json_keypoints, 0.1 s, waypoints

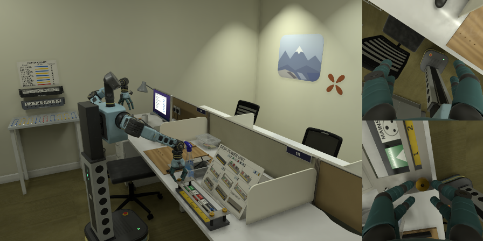R 246 -536 837, -1 -4 -100, -92 38 -1, 32, tips 18 -24 131, 19 24 131, -19 24 131, -19 -24 131. L 310 322 1126, 0 1 -100, 34 -94 -1, 112, tips 19 66 131, 19 -66 131, -19 -66 131, -19 66 131. Base. Camera -634 -1800 1672, 56 78 -28, 81 -59 -2
{"right": {"points": [247.3, -531.4, 956.8, 269.9, -546.1, 837.0, 222.0, -526.3, 836.7], "thumb": [18.1, -24.0, 131.0], "index": [18.6, 24.1, 130.9], "middle": [-18.6, 23.5, 130.7], "ring": [-18.6, -23.6, 130.9]}, "left": {"points": [309.5, 320.9, 1246.4, 332.2, 259.8, 1126.1, 287.2, 383.5, 1126.8], "thumb": [18.6, 66.1, 131.0], "index": [18.6, -66.1, 131.0], "middle": [-18.6, -66.1, 131.0], "ring": [-18.6, 66.1, 131.0]}, "base": [0.0, 0.0, 0.000]}

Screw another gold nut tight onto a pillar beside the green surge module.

{"right": {"points": [249.5, -532.2, 956.3, 270.1, -549.1, 836.5, 225.1, -524.7, 836.3], "thumb": [19.0, -23.0, 131.0], "index": [18.6, 24.5, 131.5], "middle": [-18.6, 23.0, 130.7], "ring": [-18.6, -23.1, 131.0]}, "left": {"points": [309.6, 321.6, 1246.3, 332.3, 260.3, 1126.0, 287.2, 384.0, 1126.6]}, "base": [-0.2, 0.1, 0.000]}
